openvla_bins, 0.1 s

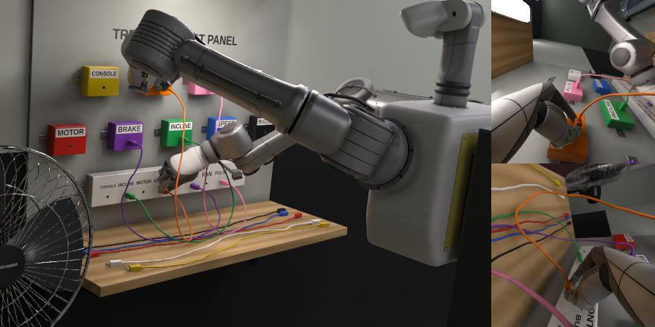R -216 68 1890, -58 53 62, -69 9 -72, 1, tips 17 38 133, 17 61 135, 7 49 67, -11 47 60. L -212 -202 1816, -38 46 80, -71 41 -58, 0, tips 17 -38 133, 18 -60 135, 7 -48 68, -11 -46 60. Base. Camera 588, 10 -97 -21

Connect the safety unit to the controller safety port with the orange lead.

125 128 131 128 128 128 0 128 130 126 128 125 127 128 128 128 128 128 128 128 128 128 128 128 128 0 126 129 128 129 129 128 128 128 128 128 128 128 128 128 128
